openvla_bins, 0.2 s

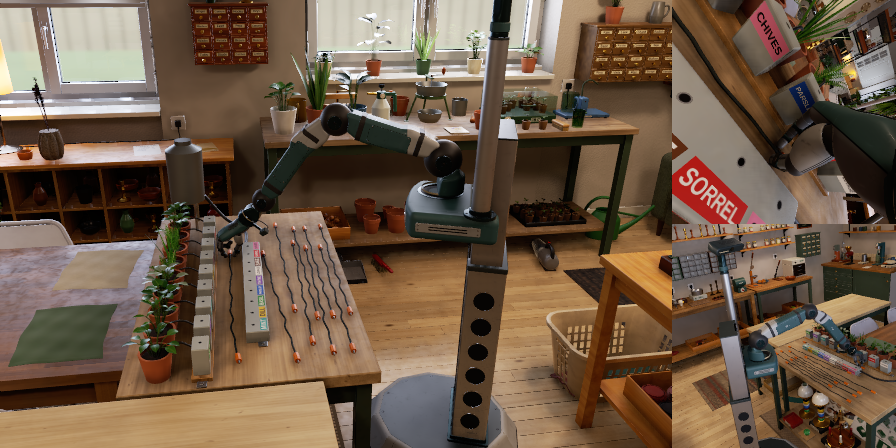R -357 101 2042, -9 78 62, -97 6 -22, 4, tips 15 33 124, 16 61 125, 6 44 75. Base. Camera 909, 1 -92 -39

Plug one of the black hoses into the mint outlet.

128 128 128 128 128 128 1 128 132 128 128 125 128 128 128 128 128 128 128
